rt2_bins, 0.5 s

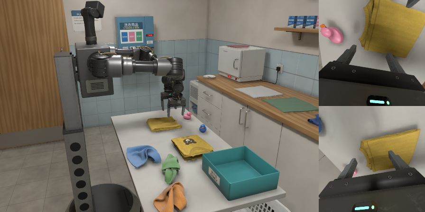R 551 -70 900, -2 15 -99, -100 1 2, 92. L 554 59 901, -2 -14 -99, -100 1 1, 87. Base. Camera -45 -1542 1533, 29 89 -34, 95 -32 -2

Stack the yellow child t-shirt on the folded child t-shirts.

0 137 127 107 126 141 130 109 137 127 107 131 142 127 108 128 128 128
